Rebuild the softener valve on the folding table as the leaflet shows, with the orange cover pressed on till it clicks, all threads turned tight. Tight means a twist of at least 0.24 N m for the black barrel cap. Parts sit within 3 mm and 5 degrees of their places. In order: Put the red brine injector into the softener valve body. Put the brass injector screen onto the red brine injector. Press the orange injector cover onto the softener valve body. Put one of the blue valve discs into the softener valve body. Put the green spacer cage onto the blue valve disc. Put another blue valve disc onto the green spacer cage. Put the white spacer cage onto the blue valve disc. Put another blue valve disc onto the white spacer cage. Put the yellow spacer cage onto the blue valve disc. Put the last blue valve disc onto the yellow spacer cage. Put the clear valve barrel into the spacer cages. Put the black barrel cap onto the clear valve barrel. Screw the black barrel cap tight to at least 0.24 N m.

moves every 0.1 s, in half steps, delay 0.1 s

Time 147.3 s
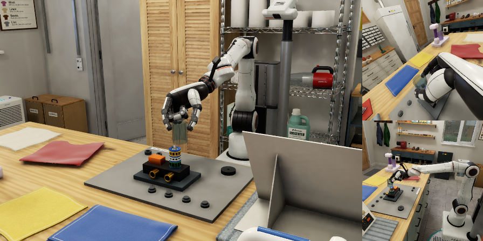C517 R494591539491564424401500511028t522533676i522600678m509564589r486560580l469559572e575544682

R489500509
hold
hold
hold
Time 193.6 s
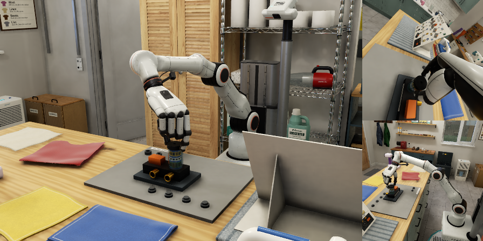C517 R491608539499600500564500423037t521527676i522607678m509562605r486557594l470555585e534568636

hold
R502500501t500505500i500495500
hold
Rt500505500i500495500
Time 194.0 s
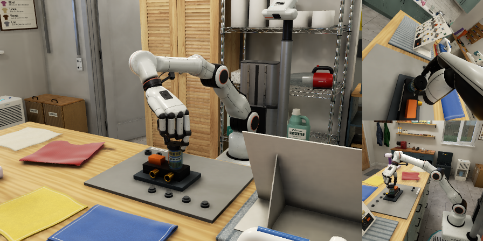C517 R491608540500600501564501423033t522529676i522604678m509562605r486557594l470555585e534568636

Rt500504500i500495500
Rt499500500i500499500
Rt500506499i500493499m500500498r500500498l500501498
Rt501513497i501487497m500499495r500500496l501500496
Rt502517496i502483496r500500496l501500496
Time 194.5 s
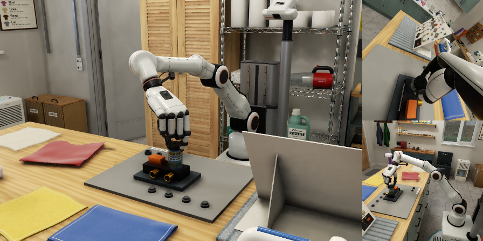C517 R491608539500600501564501423027t521532676i522600678m509561603r486557592l470556583e534568636

R500498503500514500500m500500495r500500496l501501496
R502496501500540500500t501517497i502483497m500500495r500500496l501501496
R503496503499560502500m500500496r500501496
R503498503499570502500m500500496r500501496l500501497
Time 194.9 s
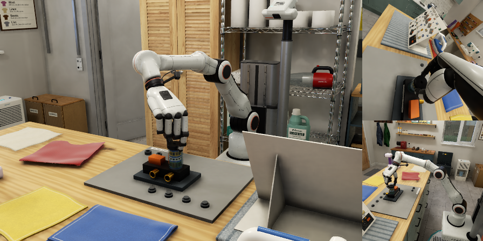C517 R491608539501600501541501409026t521533676i522599678m509561596r486557587l471557578e541560643

R503498503499574502500m500500496r500501496l500501497
R503498503497572503500t502516497i501484496m500500496r499501496l500501497
R503498503497566503500t502515497i501485496m500501497r499501497l500501497
R502498501499564504500t502514497i502486497m500501497r499501497
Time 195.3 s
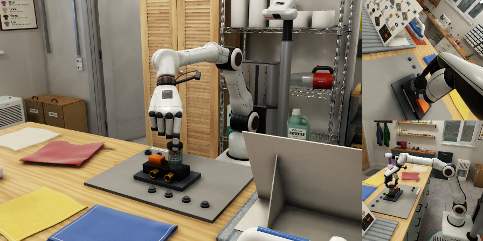C517 R492608539501600500489501401026t521533676i521600678m509561591r486558582l470558574e553551654

R502498501500560503500m500502498r500502498l500501498
R503498503500560503500t501516497i502484497m500502498l500501499
R504498501500560503500t502517496i502483496r500502499
R503498500500558503500r499502499
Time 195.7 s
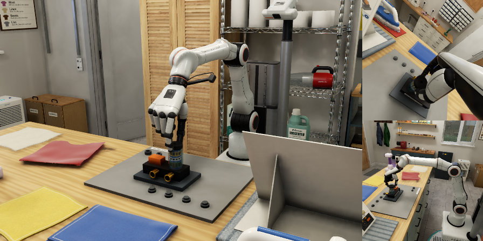C517 R492608539501600500445500416027t521533676i521600678m509564589r486560580l469559572e560548657

R503498500500558503500
R503498500502562504500
R503500500503572503500t502517497
R503500500502578501500
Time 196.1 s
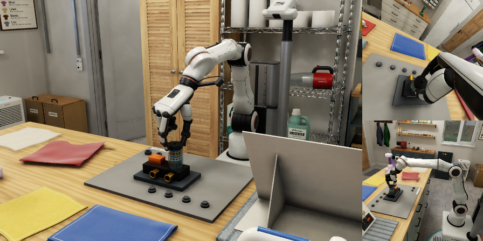C517 R492608539500600499412500452027t521533676i521600678m509564589r485561579l469560572e562549654

R501498498502582501500
R501498498504582501500
R501498498504578501500
R500498500503572500500
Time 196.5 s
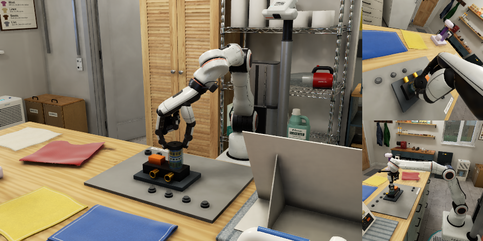C517 R491608539499600498401499511027t520533676i521600678m509564589r485561579l469560572e560556638

R500498500503562500500
R500498500504548498500
R500498500504544498500
R502498501503538500500
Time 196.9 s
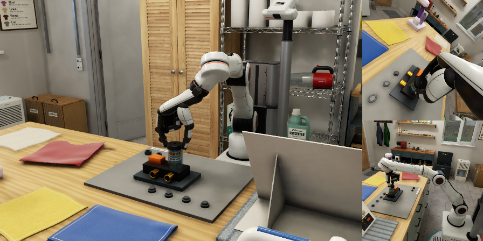C517 R491608539499600499413500550027t520534676i521600678m509564589r485561579l469560572e556568622

R502498501503522500500
R502498501t505515497i502483497
hold
hold
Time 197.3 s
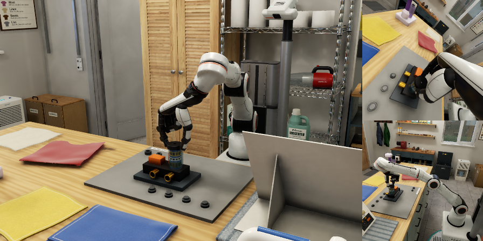C517 R491608539499600500419499558027t520534676i521601678m509564589r485561579l469560572e554574617

R502498501500498500500t502509498i501489498
Rt500502500i501498500
R502498501500496500500t499499500i500501500
Rt499499500i500501500
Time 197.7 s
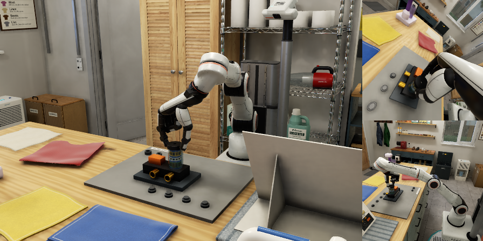C517 R491608538499600500418499557029t521533677i521602679m509564589r485561579l469560572e554573618

R500498503498498499500t499498500i500502500
R500498503498494499500t500497500
R499498504500476500500t500494500i500505500m500499504r500499502l500499502
R500496503499460502500t501495500i500503499m500499508r501495505l501496504
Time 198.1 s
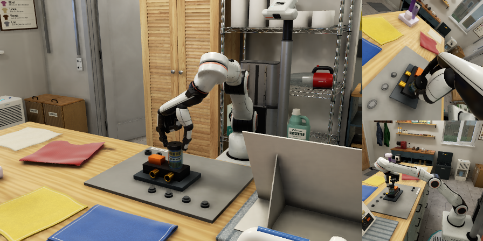C517 R491608538499600501413499549034t520530677i521605679m509564590r485560580l469559573e555569621

R503496503497450500500m500499508r500497508l500498506
R503496503497440500500m500500509l502497506
R500498503497432500500m500499508r500500504l501499507
R502496504496424502500m499499506r500500503l501499506
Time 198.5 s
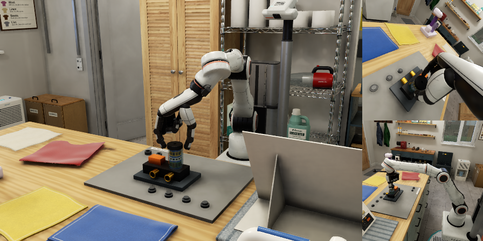C517 R492608538500600502400500507037t521527677i521607678m509562602r486557588l470555581e560557637

R500496506496420502500m499500503r500500503l501500503
R500494506494418500500m500500502r500500503l501500502
R499496504496420499500r500500503
R499494504496426499500r500500503
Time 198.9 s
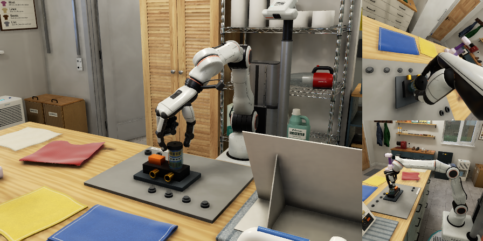C517 R492608539500600502415501448037t521527677i521607678m509562605r486557592l470555585e562549653

R499494504494434500500
R499496504494440500500
R499496504496440499500
R498496506497442497500
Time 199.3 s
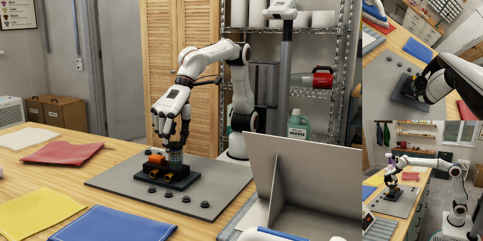C517 R492608539499600501449501414037t521527677i521607678m509562605r486557594l470555585e560548657

R498498506497442497500
R497498503498440499500
R497498503498438499500
R497498503497436497500
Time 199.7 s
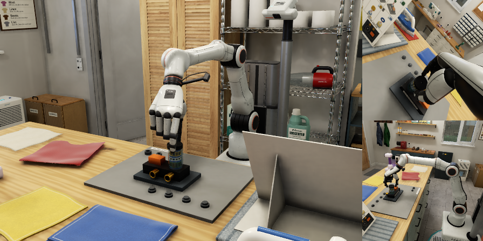C517 R492608539499600501493501400037t521527677i521607678m509562605r486557594l470555585e554551653

R499498504500430497500
R497498503500426497500
R499498502500428497500
R497500503501432496500
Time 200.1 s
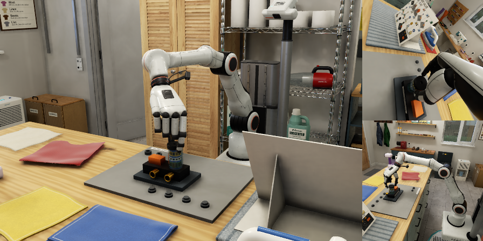C517 R491608539498600500545500411037t521527677i521607678m509562605r486557594l470555585e541560643

R500500503503452497500
R500502503503480497500
hold
hold
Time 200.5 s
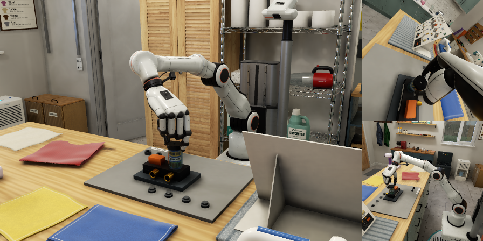C517 R491608539499600500564500423037t521527677i521607678m509562605r486557594l470555585e535567636

Rt500501500
Rt500505500i500496500
hold
Rt500505500i500496500
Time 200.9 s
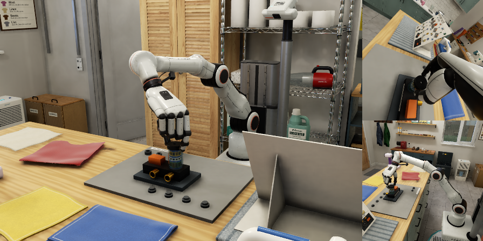C517 R491608540500600501563500423031t521530677i521604678m509562605r486557594l470555585e534568636

Rt500504500i500496500
Rt500499500i500496500
Rt500501500i501500500
Rt501508499i501494499m500500498r500500498l500501498
Rt501515497i501488498m500499495r500500496l501500496
Rt501518496i501484497r500500496l501501496
Rm500500495r500500496l501501496
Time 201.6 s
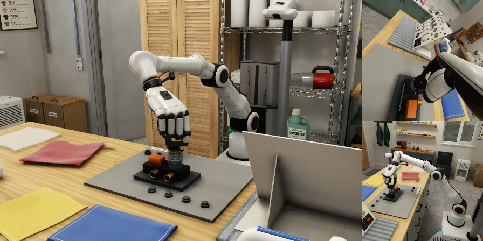C517 R491608540500600501563501423027t521533676i521602678m509561602r486557591l470555582e534568636

R502498501500516500500t501517497i502483497m500500495r500500496l501501496
R502498501500544500500m500500496r500501496
R503498503499562502500t502517496i502484497m500500496r500501496l500501497
R503498503499570502500m500500496r500501496l500501497
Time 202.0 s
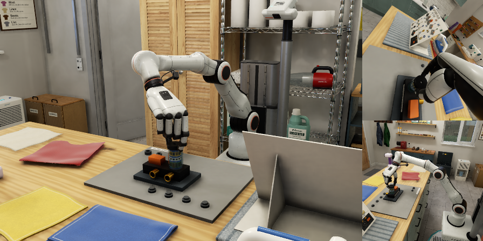C517 R491608540501600501545501411026t520534677i522601678m509561596r486557586l470557578e542559643

R504498501499576502500m500500496r500501496l500501497
R503498500497572503500m500501496r499501497l500501497
R502498501497564503500
R502498501499562504500m500502498r499502498l500501498
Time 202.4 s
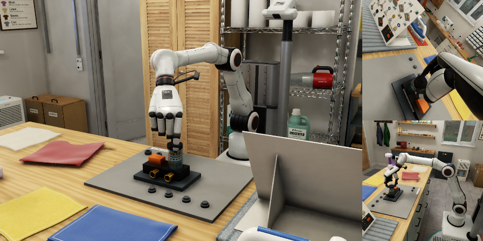C517 R492608539501600501493501400026t520533676i522600678m509562591r486558581l469558574e554551654

R503498500500562503500
R503498500500560503500
R503498500500560503500t504518497m500501499r500502499
R503498500500560503500
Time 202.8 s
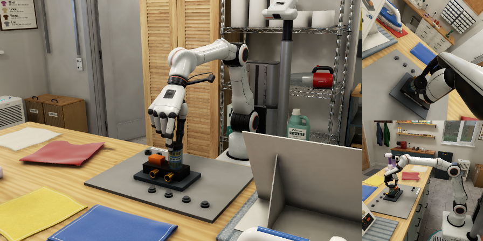C517 R492608539501600500449500414027t520534676i522600678m509563589r486560580l469559572e560548657

R503500500502560504500
R503500500503564503500
R503500500502572501500
R501500498502578501500
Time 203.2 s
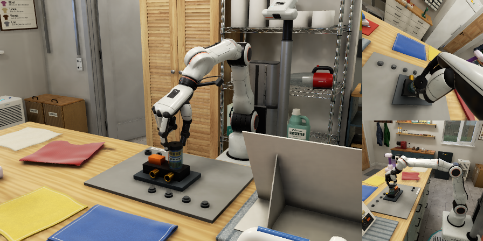C517 R492608539500600499415500448027t520534677i522601678m509564589r486561579l469559572e562549654

R501500498504584501500
R501500498504582501500t505517496
R501500498504578501500
R500498500503572500500
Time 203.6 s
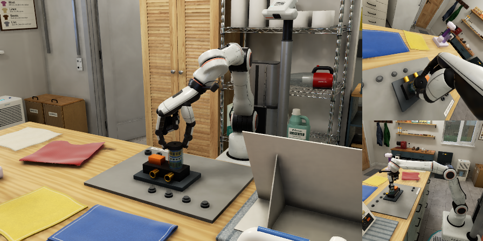C517 R492608539499600498400499507027t520534677i522601678m509564589r486561579l469559572e560556637

R498498499503560500500
R500498500504548498500
R500498500504544498500
R500500500503534500500
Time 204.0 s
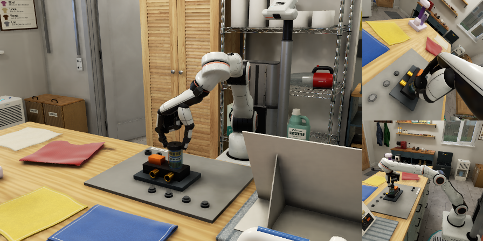C517 R491608539499600499413499548027t521535676i521601678m509564589r486561579l469559572e555569622

R502500501501518498500
R500500503501504498500
hold
hold
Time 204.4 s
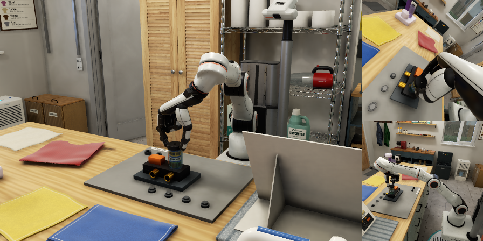C517 R491608539499600500419499558026t521535676i521601678m509564589r486561579l469559572e554574618

R502498501t502508499i501492499
R502498501500498500500t499500500i500499500
R502498501500496500500t500499500i500501500
R500500503500496500500t500498500i500501500
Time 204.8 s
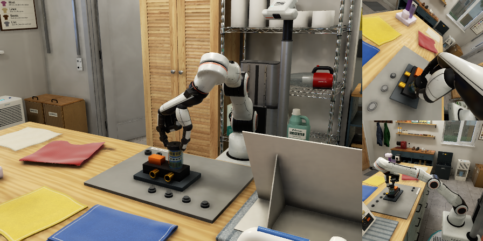C517 R491608538499600500418499557028t521534677i521603678m509564589r486561579l469559572e554573618

Rt500498500i500501500
R500498503500494500500t500497500i500502500
R500496503500476500500t500494500i500505500m500498506r500498505l501498505
R500496503498460499500i500504500m500497510l500498505
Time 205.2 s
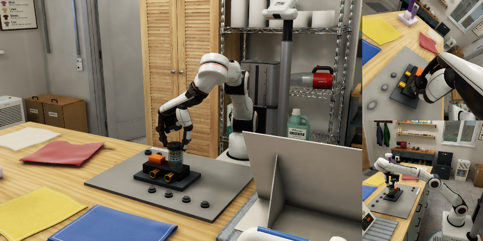C517 R491608538499600501415499553032t521531676i521605678m509564589r486561580l469559572e555569621

R502496504497450500500i500501500m500497511r500497509l501498508
R502496504497440500500i500498500m500500509r500499506l501499506
R503496503497432500500m500501506r500500505l500500504
R500496503497424500500t500499500i500499500r500500503l500500502
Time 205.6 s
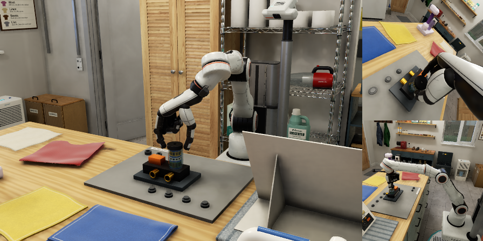C517 R492608539500600502401500514036t521527676i521607678m509561602r486558589l470556581e560556637

R500496506494420500500m500500502r500500503l500500502
R500496506494418500500
R500494506494420500500r500499502l501499502
R499496504494428500500
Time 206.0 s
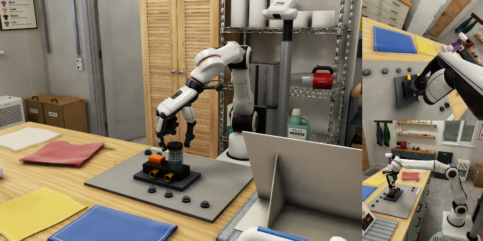C517 R492608539500600502411501454037t521526676i521607678m509561605r486558593l469556584e562549653

R499494504494434500500
R499494504496440499500
R496496505496442499500
R496498505497440497500
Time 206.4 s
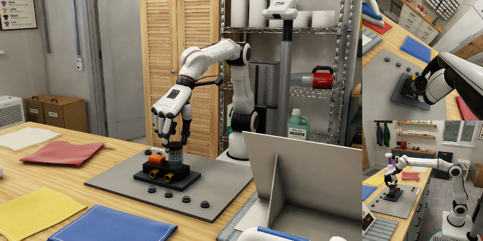C517 R492608539499600501444500417037t521526676i521607678m509561605r486557594l470555585e560548657

R499498504497440497500
R497496503498440499500
R497498503498440499500
R497498503498436496500
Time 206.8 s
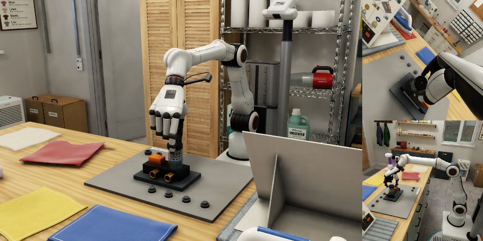C517 R492608539499600501487501401037t521526676i521607678m509561605r486557594l470555585e554551653

R499498504500430497500
R497498503500426497500
R499498502500428497500
R497500503500432497500
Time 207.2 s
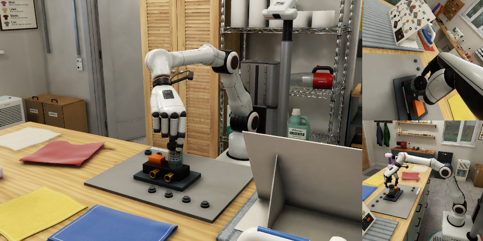C517 R492608539498600500540501408037t521526676i521607678m509561605r486557594l470555585e541560643

R500500503501452496500
R500500503503478497500
hold
hold
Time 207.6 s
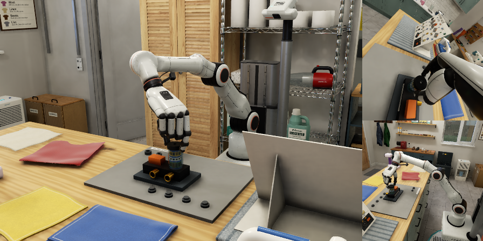C517 R491608539499600500564500423037t521526676i521607678m509561605r486557594l470555585e535567636

R500500503501500498500t500501500i500498500
Rt500505500i500494500
Ri500494500
Rt500505500i500494500
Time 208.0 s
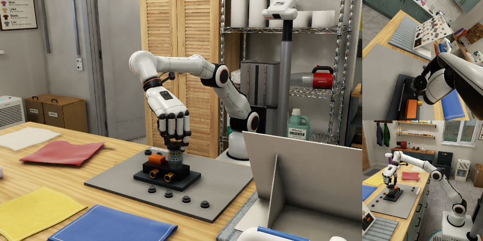C517 R491608540500600500564501423032t521529676i521603678m509561605r486557594l470555585e534568636

R502498501t500504500
Rt500499500i500498499
Rt501504499i501493498m500500499r500500499l500500499
Rt501511498i501487497m500500496r500500496l501500496
Rt501516497i502482496m500499495
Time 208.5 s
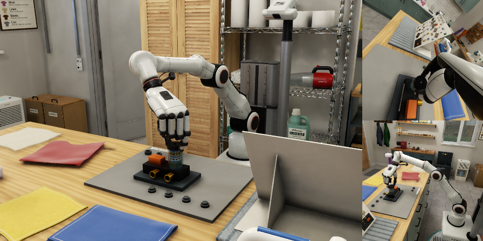C517 R491608539500600501564501423027t521533676i522599678m509561604r486557593l470555584e534568636

R500498503500518500500m500500495r500500496l501501496
R500498503500546500500t501516497i502482496m500500495r500500496l501501496
R502496504499564502500m500500496r500500496
R502498504499570502500m500500496r500501496l500501497
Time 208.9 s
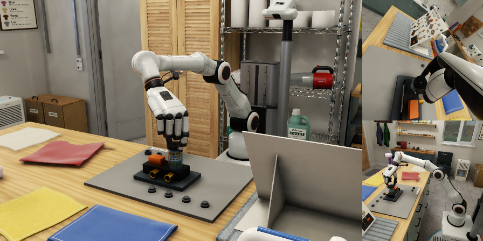C517 R492608539501600502545501411025t521534676i521598678m509561597r486557587l470556578e542559643

R503498503499574502500m500500496r500501496l500501497
R503498503497570503500t503515497i503483496m500500496r500501496l500501497
R503498503497566503500t503514497m500501496r499501496l500501497
R503498503497562503500i502484497
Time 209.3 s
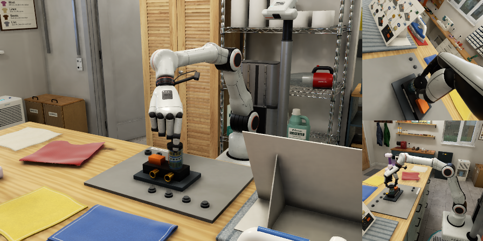C517 R492608539501600501499501400025t520534676i521598678m509561593r486558583l470557575e551552652

R503498503499560504500m500502498r499502498l500501498
R503498503500560503500
R502498501500560503500
R504498501500560503500t502512498i502485497m500501499r500502499l500501500
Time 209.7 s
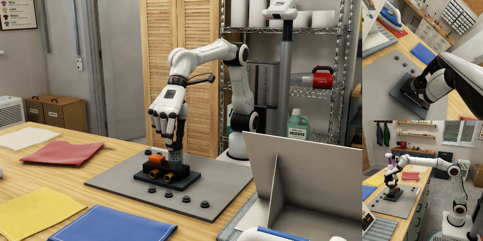C517 R491608539501600500449500414026t521534676i521599678m509563590r486560580l469559572e560548657

R504500501502560501500t502511498i502487497
R503500500502566501500t502510498
R503500500503574503500t502509498i501488497
R503500500503578503500
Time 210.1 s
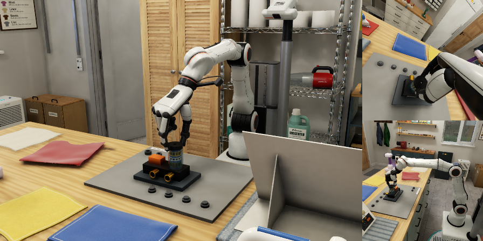C517 R491608539500600499415500448027t521534676i522599678m509564589r486561579l469560572e562549653

R503500500503582500500t503513498i502485497
R503498500503580500500t503515497i503483496
R503498500504576501500
R503498500504570501500
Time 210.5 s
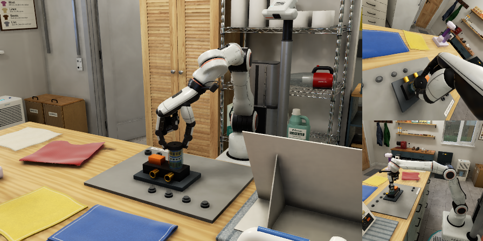C517 R491608539499600498400499507027t521534676i522598678m509564589r486561579l469560572e560556638

R501498498503560500500t503515497i502482496
R501498498504548498500
R500498500504544498500
R503498500501534498500
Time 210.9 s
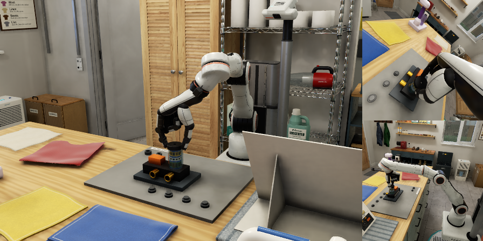C517 R491608539498600500412499548027t520534676i522598678m509564589r486561579l469560572e555569621

R503498500501516498500t504514497i502484496
R502498501501504498500t505512498
Rt505511498i501485497
hold
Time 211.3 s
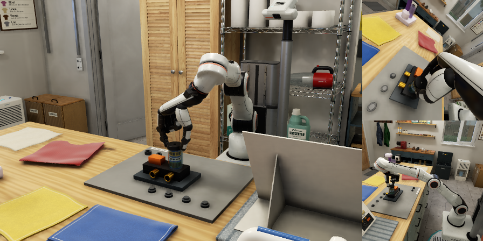C517 R491608539499600500419499558026t520534676i521599678m509564589r486561579l469560572e554574618

R503498500t502506499i501493499
R503498500500498500500t499500500i501500500
Rt499499500i501501500
R502498501498498499500t499498500i501501500
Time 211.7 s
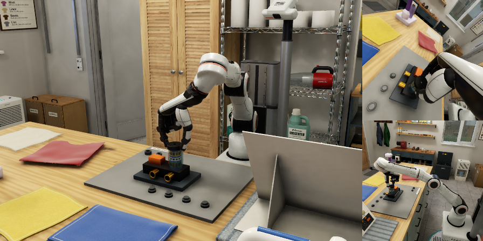C517 R491608539499600500418499557028t520533676i521601678m509564589r486561579l469560572e554574618

R502498501498496499500t500498500i501501500
R500498503500496500500t500497500i501501500
R502498504500486500500t501495500i500504499m500498506r500498505l501497503
R500498503500468500500t501495500i500504499m500497510l500498504
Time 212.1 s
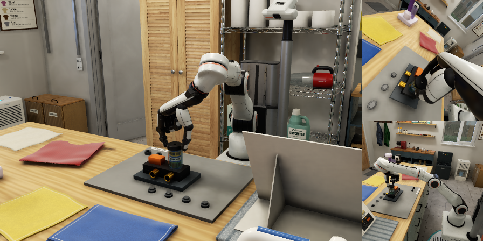C517 R491608538499600500416499555032t520531676i522603678m509564589r486561579l469560572e555571620

R502496504499454502500m500497511r500498510l501497508
R502496504497444500500m499500509r500498507l501499505
R503496503497436500500i500500501m499501506r500500505
R500496503497430500500r500500503l501500502
